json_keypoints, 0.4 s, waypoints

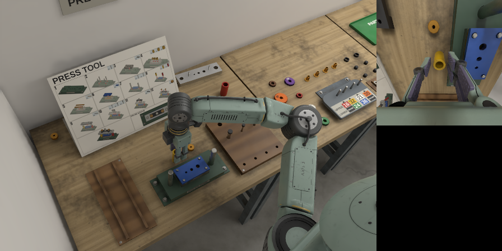R 687 -8 917, 0 0 -100, -99 16 0, 38. Base. Camera 250 397 1931, 40 -41 -82, -65 -76 6
{"arm": {"points": [687.1, -7.6, 1037.4, 715.6, -12.3, 917.4, 658.4, -3.1, 917.4]}, "base": [0.0, 0.0, 0.000]}

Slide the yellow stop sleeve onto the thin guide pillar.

{"arm": {"points": [687.0, -7.8, 1030.9, 696.9, -9.4, 910.9, 677.1, -6.3, 910.9]}}
